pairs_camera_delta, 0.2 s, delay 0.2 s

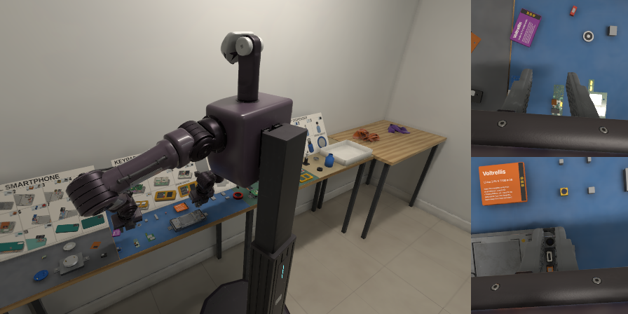R -187 237 1302, -26 63 73, 84 -23 50, 12. L -470 308 1121, -28 61 74, 84 -23 50, 39. Base. Camera 1667, 2 -89 -45

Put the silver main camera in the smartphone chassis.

R: position x=-8 y=+18 z=+2 rotation rx=+0.0 ry=-0.2 rz=-0.3 grip=-3 | L: position x=-1 y=-1 z=+1 rotation rx=+0.1 ry=+0.0 rz=+0.0
